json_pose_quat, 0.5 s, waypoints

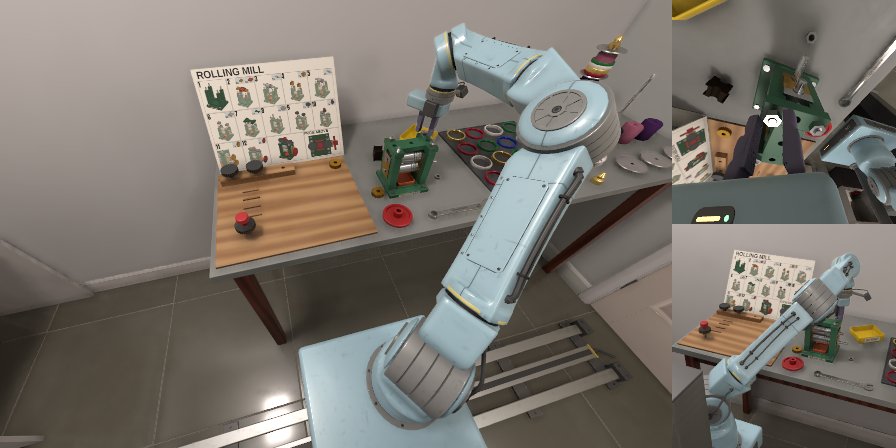R 582 -249 163, 0 0 -100, -84 -54 0, 25. Base. Camera 13 166 558, 61 -16 -78, -25 -97 0
{"arm": {"position": [0.582, -0.249, 0.163], "rotation": [0.001, 0.877, -0.481, 0.002], "gripper": 0.025}, "base": [0.000, 0.000, 0.000]}

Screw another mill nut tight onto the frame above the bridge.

{"arm": {"position": [0.588, -0.248, 0.163], "rotation": [0.000, 0.929, -0.371, 0.002], "gripper": 0.000}}
